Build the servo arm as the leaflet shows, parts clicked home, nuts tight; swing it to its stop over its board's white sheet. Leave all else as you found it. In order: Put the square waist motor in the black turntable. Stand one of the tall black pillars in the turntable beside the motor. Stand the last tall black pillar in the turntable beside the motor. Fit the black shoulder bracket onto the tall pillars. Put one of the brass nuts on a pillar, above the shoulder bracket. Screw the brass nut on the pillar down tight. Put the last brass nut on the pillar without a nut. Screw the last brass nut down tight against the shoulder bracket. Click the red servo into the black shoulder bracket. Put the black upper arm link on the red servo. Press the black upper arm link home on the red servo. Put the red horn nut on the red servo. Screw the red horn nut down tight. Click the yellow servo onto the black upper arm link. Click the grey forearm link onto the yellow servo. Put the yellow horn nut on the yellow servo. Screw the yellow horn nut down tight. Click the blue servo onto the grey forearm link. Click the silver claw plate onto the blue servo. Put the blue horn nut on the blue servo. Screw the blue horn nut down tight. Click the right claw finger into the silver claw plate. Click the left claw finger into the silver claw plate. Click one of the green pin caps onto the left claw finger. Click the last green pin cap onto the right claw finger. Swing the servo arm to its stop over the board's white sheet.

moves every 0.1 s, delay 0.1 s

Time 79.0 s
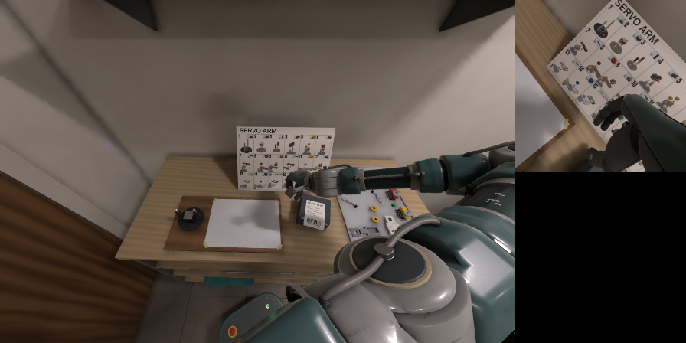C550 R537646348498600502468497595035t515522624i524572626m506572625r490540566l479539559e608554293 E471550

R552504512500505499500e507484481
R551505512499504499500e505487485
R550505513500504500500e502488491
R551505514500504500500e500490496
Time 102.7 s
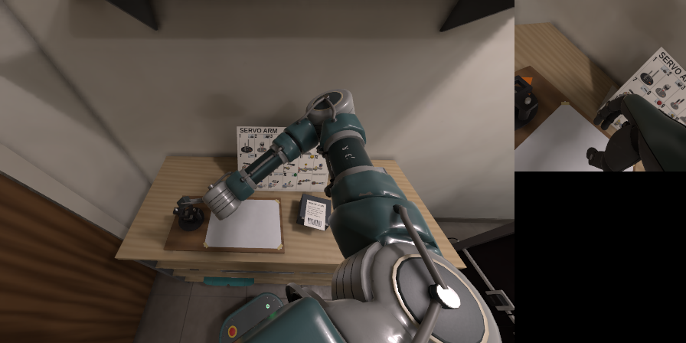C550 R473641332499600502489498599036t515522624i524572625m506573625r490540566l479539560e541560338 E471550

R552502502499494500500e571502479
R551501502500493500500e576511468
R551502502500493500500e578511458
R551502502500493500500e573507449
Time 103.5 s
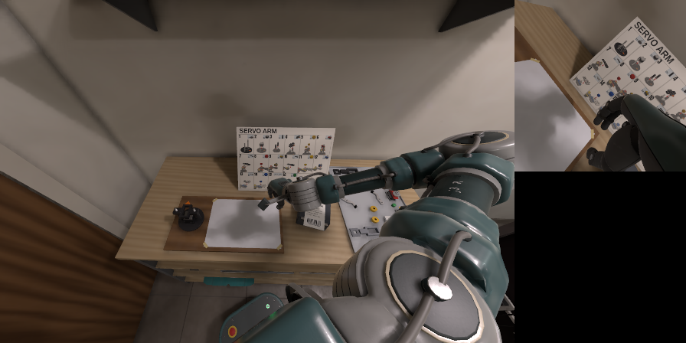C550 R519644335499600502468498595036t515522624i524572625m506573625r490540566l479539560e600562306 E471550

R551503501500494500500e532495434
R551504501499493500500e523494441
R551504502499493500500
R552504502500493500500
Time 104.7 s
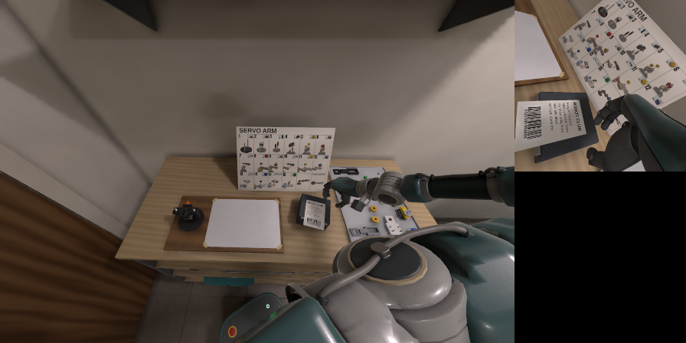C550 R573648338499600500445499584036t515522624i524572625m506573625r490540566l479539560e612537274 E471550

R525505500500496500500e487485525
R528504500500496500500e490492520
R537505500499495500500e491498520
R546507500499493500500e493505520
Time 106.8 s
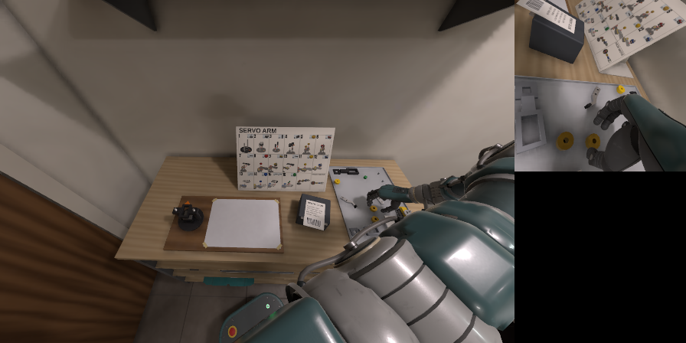C550 R625666343500600501426499567036t515522624i524572625m506573625r490540566l479539560e606555296 E471550

R499506512506499493500
R499506515508499492500
R499507518509498490500
R499507520509498488500
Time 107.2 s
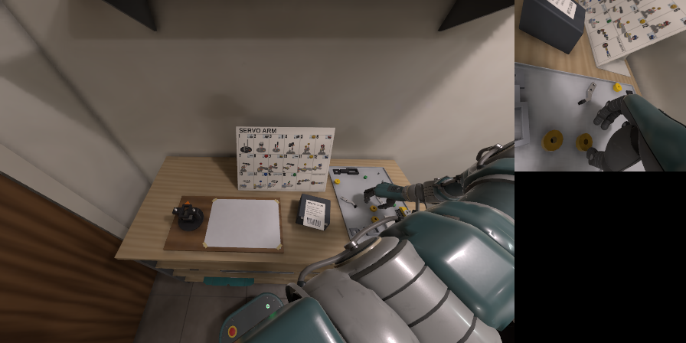C550 R626669348509599510425500566036t515522624i524572625m506573625r490540566l479539560e606556296 E471550

R499507521508499486500
R500506522508499485500
R500503523507499484500
R500500523505500482500
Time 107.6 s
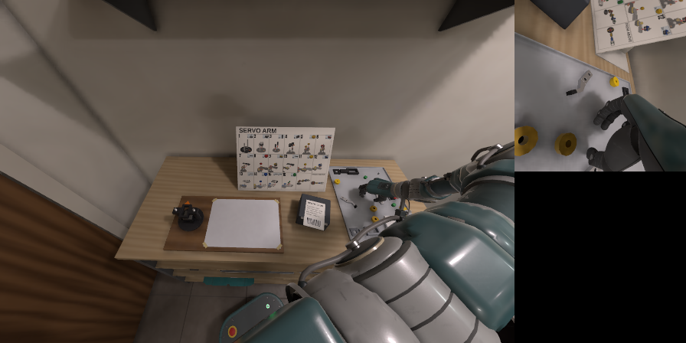C550 R627672360531592524425509565035t515522624i524571625m506573625r490540566l479539560e606557296 E471550

R500498522504500481500
R500496519502500482500t500499501i500502501
R499493516499501482500
R496490511495500482500
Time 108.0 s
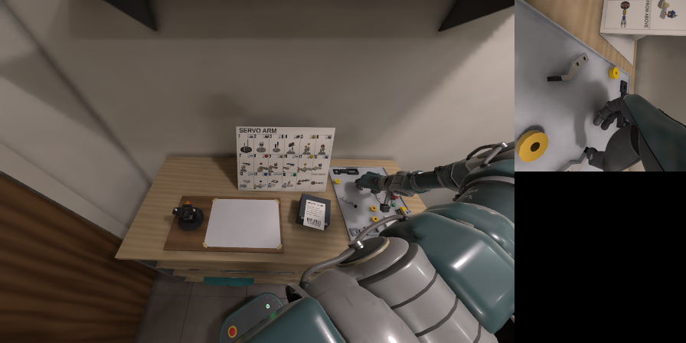C550 R628670369554580526430526566036t515521624i524572626m506573625r490540566l479539560e606558296 E471550

R493488505492499483500
R489486499490498485500
R487485495487497487500
R491481493485498490500
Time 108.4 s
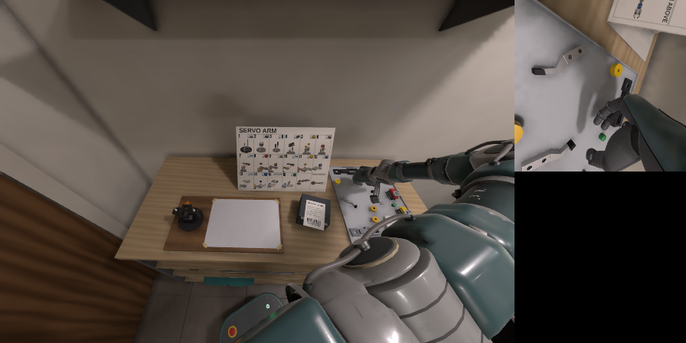C550 R627665372570569519437548561037t515521625i524573626m506573625r490540566l479539560e606557296 E471550

R502474492487501495500e504495494
R515469489492505499500
R524468486496509503500e509491483
R529471482497511507500e513500473
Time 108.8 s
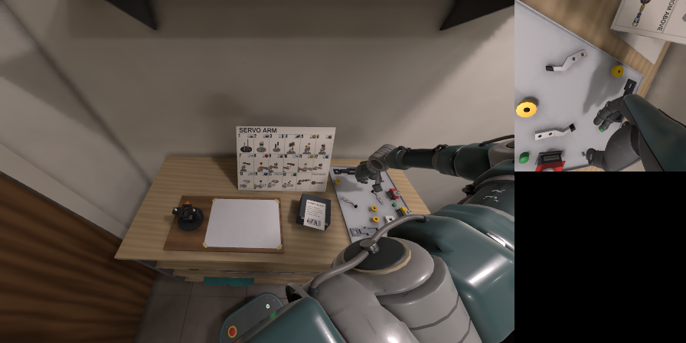C550 R628654368576565505442563552037t515521625i524573626m506573625r490540566l479539560e608552293 E471550

R527477479498512510500e516514465
R524483474498512513500
R519488471499511517500
R511495475501508517500
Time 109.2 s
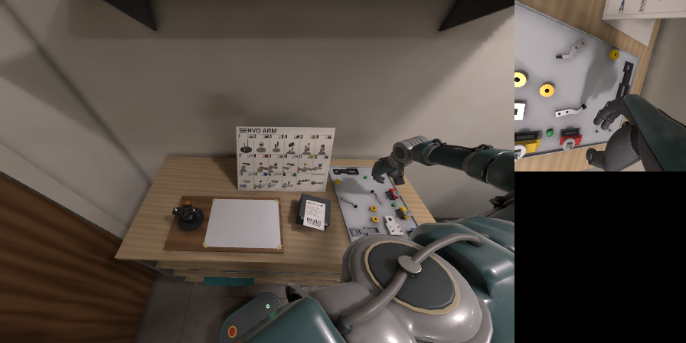C550 R638646359567574492443558558037t515521625i524573626m506573625r490540566l479539560e613554281 E471550

R503500479502506516500
R498503482502505516500
R494506484502504516500
R491508486503502516500
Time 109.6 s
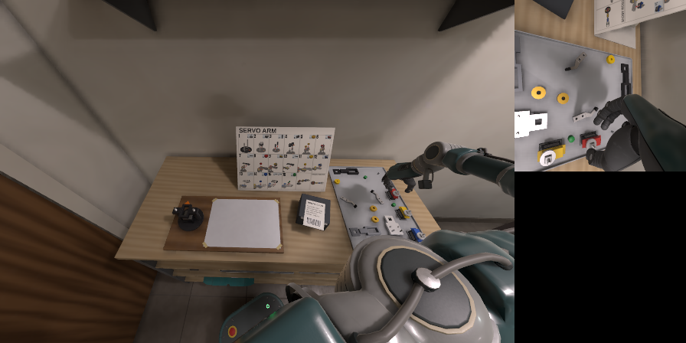C550 R640647349545589488436541565037t515521625i524573626m506573625r490540566l479539560e615555272 E471550

R488509488504501516500e499568468
R485509491505501515500e497572469
R480514491505501517500e494563479
R478514494505500517500e493544491
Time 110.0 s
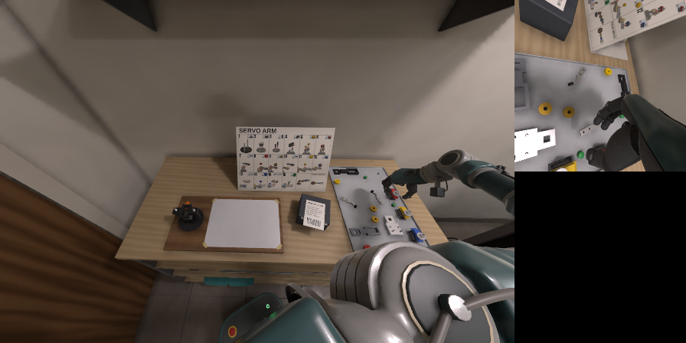C550 R635651344522597493430521568037t515521625i524573626m506573625r490540566l479539560e615575260 E471550

R483508498504499512500e494523497
R488504498503500509500
R489503499503500507500
R491502499503500505500
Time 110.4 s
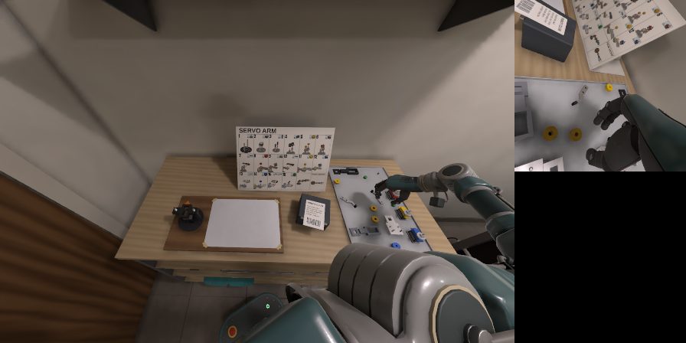C550 R628655343505600498427505568037t515521625i524573626m506573625r490540566l479539560e614581259 E471550

R495502499502500503500
R497500499
R498499500
hold
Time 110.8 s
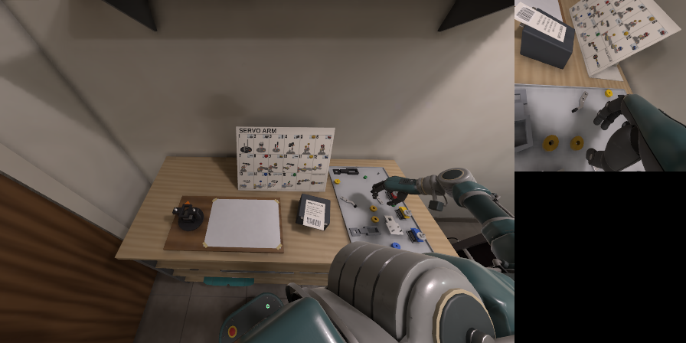C550 R626656343500600501427499568037t515521625i524573626m506573625r490540566l479539560e613584258 E471550

hold
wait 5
R498510499499499501500
R497521498
R497523498
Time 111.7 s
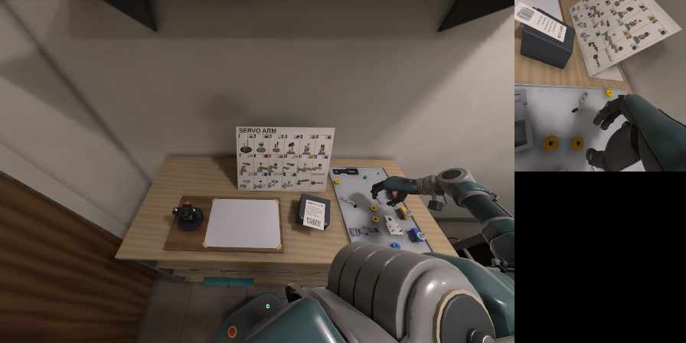C550 R626658343500600501427499568037t515521625i524573626m506573625r490540566l479539560e613584259 E471550

R497519498500499500500
R498510498
hold
hold
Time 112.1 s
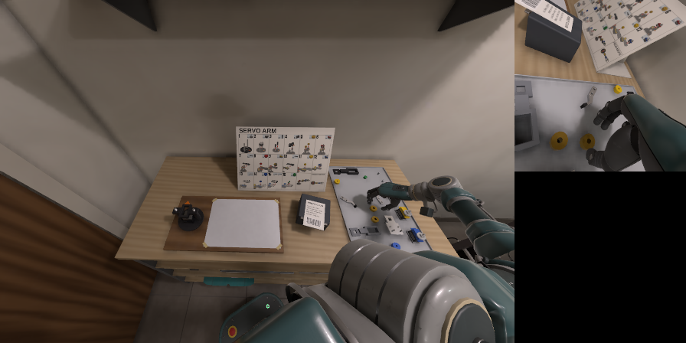C550 R625666342499600500426499567037t515521625i524573626m506573625r490540566l479539560e611588261 E471550

hold
R500507500
R500515500e494513510
R500516501500501500500e491519510
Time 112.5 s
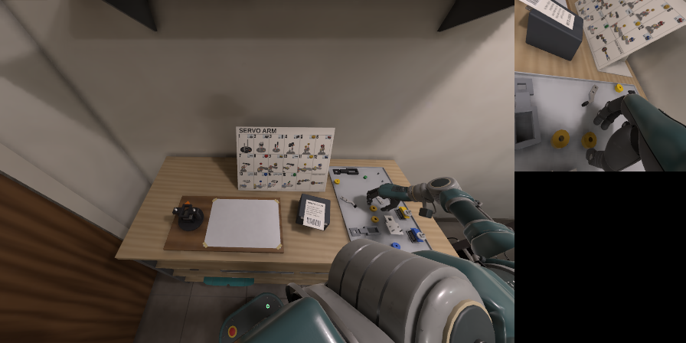C550 R625669343499600500426499567037t515521625i524573626m506573625r490540566l479539560e610591262 E471550

R499514500e490519508
R498508499e494512507
Re497505505
hold
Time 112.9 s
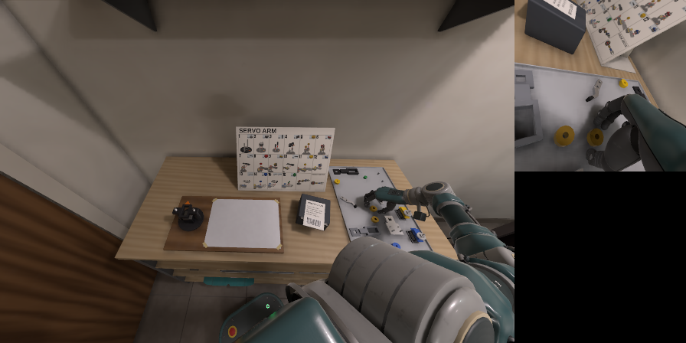C550 R625674343499600500426499568037t515521625i524573626m506573625r490540566l479539560e608596263 E471550

hold
Rt500504499i500496499m500498500
Rt500510499i500490499m500492500
Rt500513500i500487500m500489500
Rt500508500i500493500m500492500
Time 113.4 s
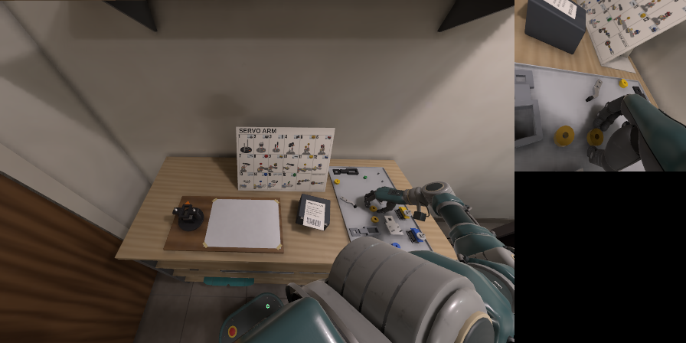C550 R625674343499600500426499568023t515528624i524565625m506566625r490540566l479539560e608596263 E471550

Rt501502499i499500499m500500499
R499500499t502507497i499498498m500501499r500500497l501501498
Rt502512496i499496498m500498498
R498497500t501508498m500498499l501500497
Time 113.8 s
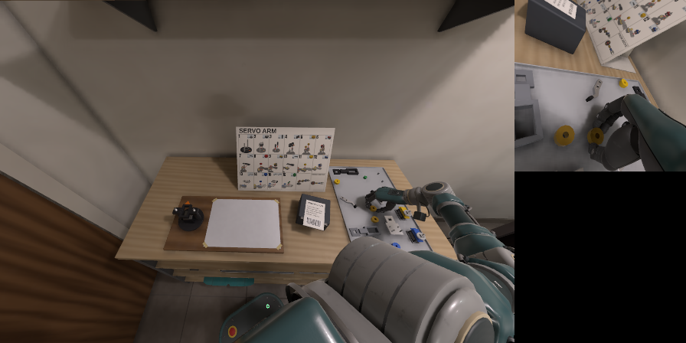C550 R626674343499600500426499568021t515530624i524566625m506565624r490540564l479539559e608596263 E471550

R498493500t501509498i499493498m500495499r500500497l500500497e499503502
R499487500t501506499i499493499m500497500e499503499
R498484499r500500497l500500498e501499498
R498488499t501507498i499494499m500498499r500500497l500501498e501498500
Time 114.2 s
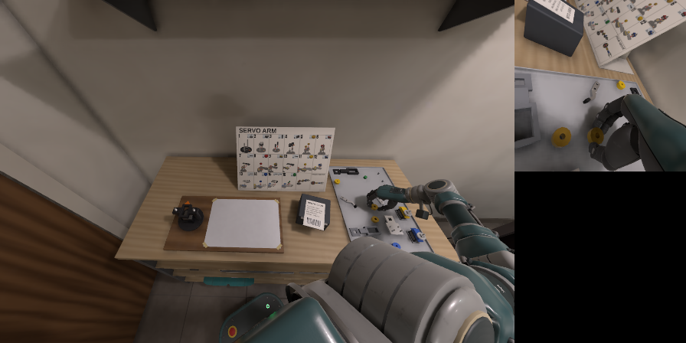C550 R626670343499600500426499568020t515530624i524565625m506564625r491540561l479539555e608596262 E471550

Rt501509498i499494498m500497499l501501498
hold
Rr499501498l500501498
R497497499
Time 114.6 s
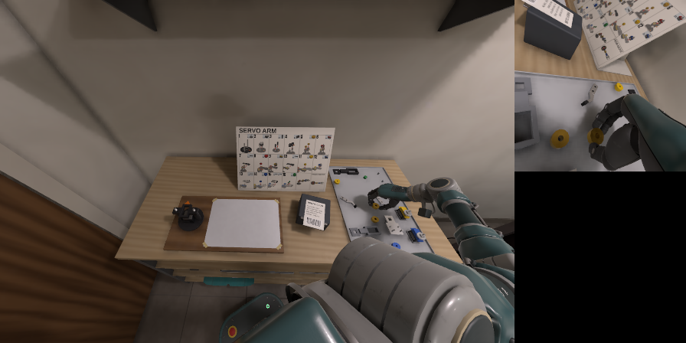C550 R625668343499600500426499568020t514530624i524564625m507563625r491540559l479540553e608596261 E471550

R489488499500499500500
R478478498500498500500
R465475497500497500500t502509498i499494499r500502499l500501499
R456477496500497500500
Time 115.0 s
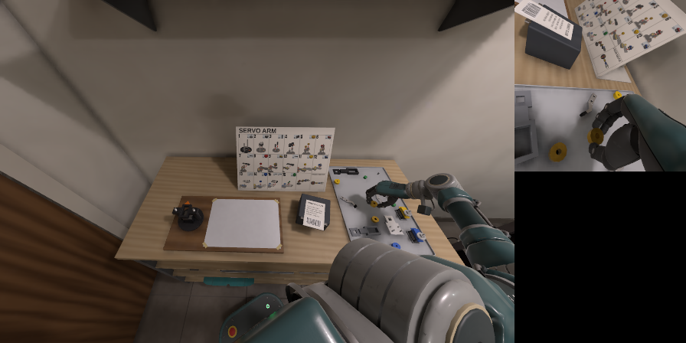C550 R619662342499600500425499566019t514530624i524564625m507563625r490541557l478541552e609594257 E471550

R451480497500496500500
R449482497500496500500
R448485497499495500500
R447486497500495501500
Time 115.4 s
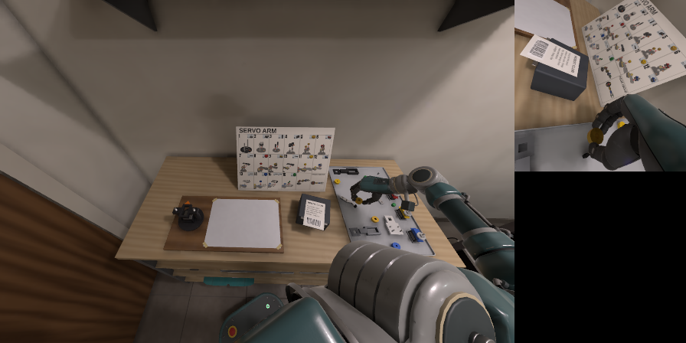C550 R596653341501600500421501561019t515530624i524565626m507564625r490542556l478542551e611589249 E471550

R447487497500495501500e501498501
R447487496500495501500e501498505
R447488497500494501500i499493498e502496509
R447489497500494500500e502496514
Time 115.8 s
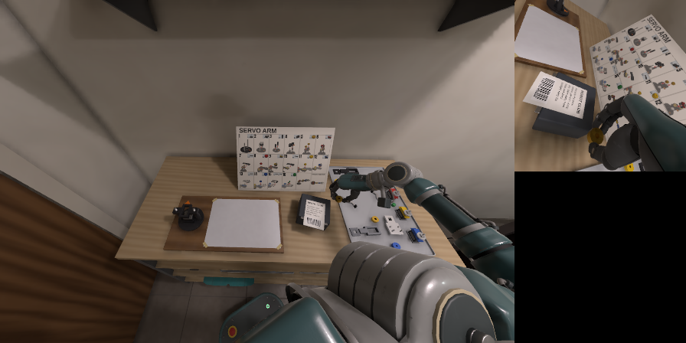C550 R576648340500600500417500555019t515530624i524565626m507564625r490542556l478542551e612588249 E471550

R447490497500494500500t502510498m499496499e502496517
R446490496500493501500t502509498e501496522
R446490497500493501500t502510498e501494527
R447491497500492500500e502484536
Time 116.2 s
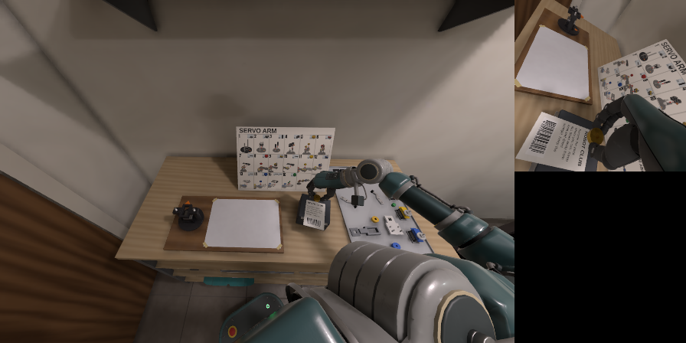C550 R553643339500600500412500547019t515530624i524564626m506563625r490542556l478542551e613586257 E471550

R447491497500492500500t501512497i499492498e503468545
R447492496500492500500t501513496m500496498e499458553
R447493496500491501500t501514496i498491497e490458559
R446493496500490501500t502513496i498491497e483462560
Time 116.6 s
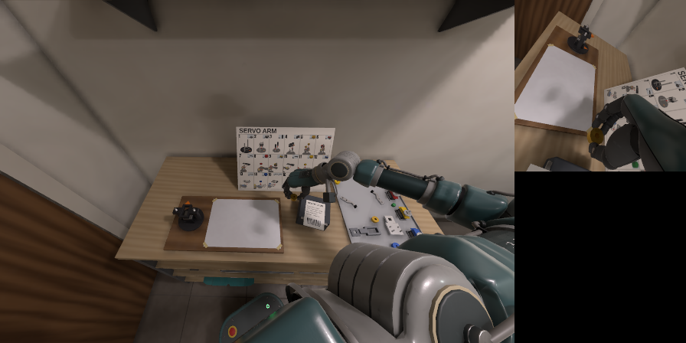C550 R530640337501600500406501535018t514530624i524565626m506563625r490542556l478542551e613573277 E471550

R445493496500489501500
R445493495500489501500e470479554
R446494495501488500500
R446494495501487500500
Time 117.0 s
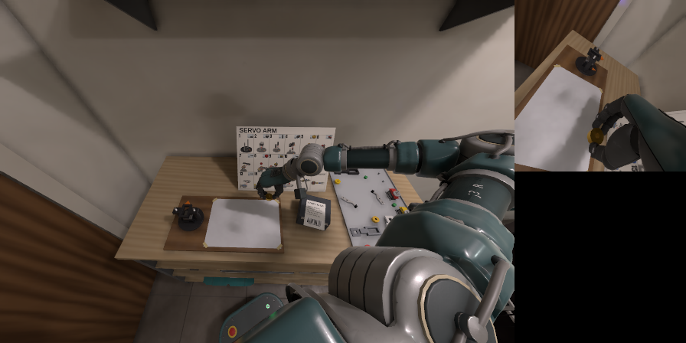C550 R507637336501600500402501519018t514530624i524564625m506562624r490542556l478542551e602558303 E471550

R446495495500486501500e461501541
R446495495500484501500e461511535
R448497494500483501500e455504533
R448496496500482501500e451500531
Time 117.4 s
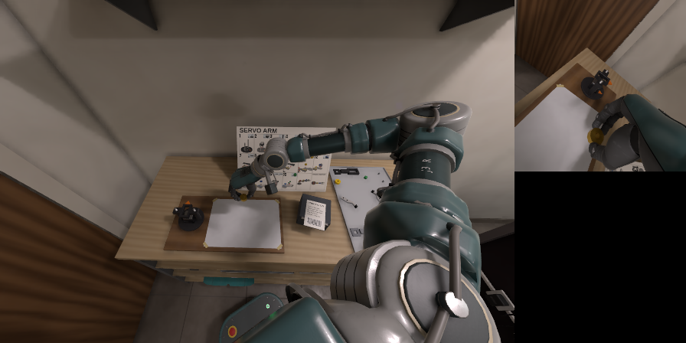C550 R483635334501600500400501496018t514530624i524564625m506562624r490542556l478542551e584557322 E471550

R447497497500480500500e448505528
R447498496500478500500e446508523
R447499495501475501500e442511519
R447499495501472501500
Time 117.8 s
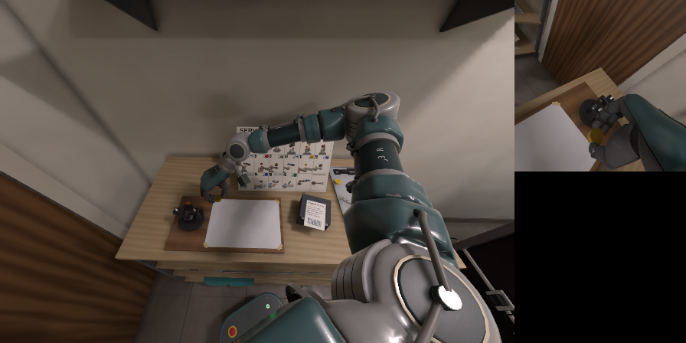C550 R460634333501600500406501465018t514530624i524564625m506562624r490542556l478542551e560558334 E471550

R447500496500469500500
R448502496500467500500
R451505495500465501500e427519496
R456507495500464501500e426516488
